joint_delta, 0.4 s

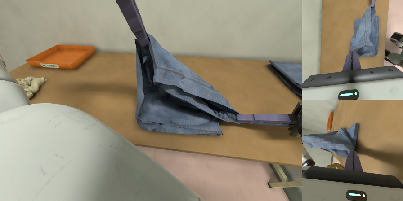R joints 79 50 -83 80 142 -72 -2, 492 -114 858, -15 85 -50, 26 -45 -85, 3. L joints 146 59 -90 119 117 -100 11, 361 228 1097, 46 -8 -88, -72 -61 -33, 3. Torso joints 216. Base. Head 35 48. Camera 135 45 1183, 55 38 -74, 57 -82 0

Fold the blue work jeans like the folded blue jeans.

R498500500499499500499502 L497487501500499506512497 B500500500
